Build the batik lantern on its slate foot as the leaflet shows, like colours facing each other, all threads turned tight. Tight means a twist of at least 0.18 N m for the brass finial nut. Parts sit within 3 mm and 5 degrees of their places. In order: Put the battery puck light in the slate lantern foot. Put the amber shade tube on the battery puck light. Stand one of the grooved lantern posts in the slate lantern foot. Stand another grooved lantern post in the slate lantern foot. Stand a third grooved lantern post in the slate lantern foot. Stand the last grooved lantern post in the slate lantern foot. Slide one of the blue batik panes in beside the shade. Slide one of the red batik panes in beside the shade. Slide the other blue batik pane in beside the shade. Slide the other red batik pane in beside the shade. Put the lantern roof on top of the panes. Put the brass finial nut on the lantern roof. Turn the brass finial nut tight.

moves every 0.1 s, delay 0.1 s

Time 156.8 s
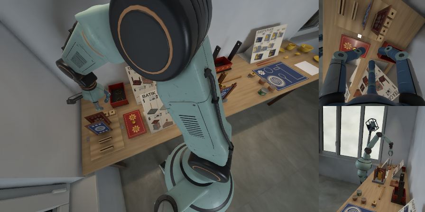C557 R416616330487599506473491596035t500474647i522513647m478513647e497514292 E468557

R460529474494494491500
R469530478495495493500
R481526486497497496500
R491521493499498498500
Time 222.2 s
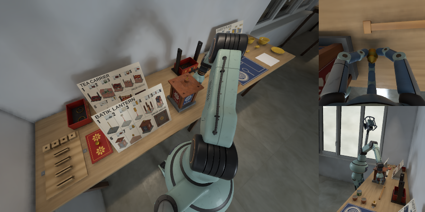C557 R569668414488599503599512497022t500482646i518510647m483509647e557550347 E468557

R506459500500497500500
R506449500501494499500
R505442498501490499500
R503441495502484498500
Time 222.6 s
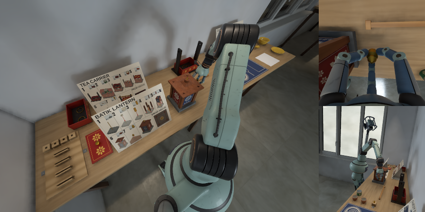C557 R571651414488599504599511503022t500482646i518510647m483509647e556542342 E468557

R500444494502477497500
R497452493502472497500
R494460492502468497500
R493469491501466497500
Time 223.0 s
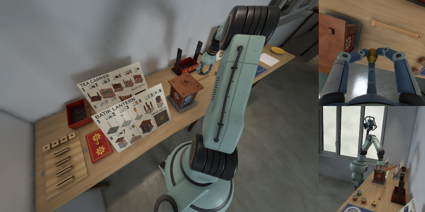C557 R571628411491600504594507534022t500482646i518510647m483509647e553530333 E468557

R492474491501464496500i488495495m513494494
R492480492501464497500
R491483493500464497500
R491486493499465497500
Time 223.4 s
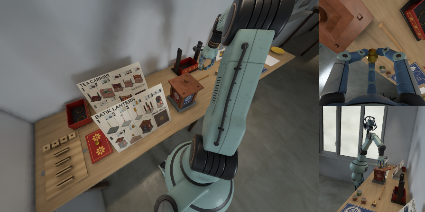C557 R568616407495600503564501577022t500482646i518510647m483509647e550524327 E468557

R491488493499464497500
R492489492500463497500
R491491492500464498500
R491492493499465498500
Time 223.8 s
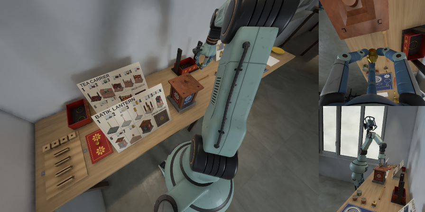C557 R564610403499600501508499600022t500482646i518510647m483509647e546520322 E468557

R491494493499465497500
R491494493500464497500
R491494492500464498500
R491494492499464498500
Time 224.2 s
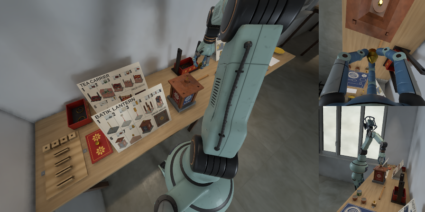C557 R561608400503600501462500593022t500482646i518510647m483509647e543518320 E468557

R491495493499464498500
R490496493500464498500
R490496492500464498500
R491496492500464498500
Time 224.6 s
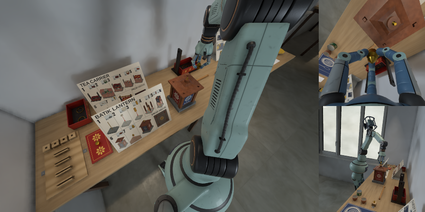C557 R557606397505600503420502560022t500482646i518510647m483510647e541515315 E468557

R490496492500464498500
R490496492499464498500
R490496492499464498500
R490497491500464498500
